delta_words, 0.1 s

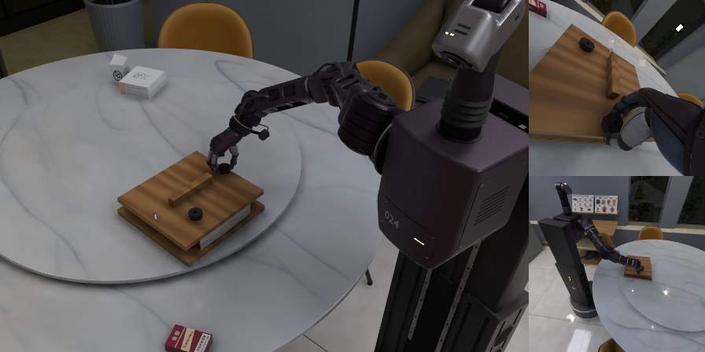R -94 935 1178, 0 100 0, -93 0 -37, 26, tips 12 20 104, 21 59 105, 5 58 105, -8 34 53, -18 33 48. Base. Camera 1020, 1 63 77, 100 -2 0

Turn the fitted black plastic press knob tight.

R near 1 cw 12 close 16t505538482i496478492m499481491r500500499l501500499 B500500500
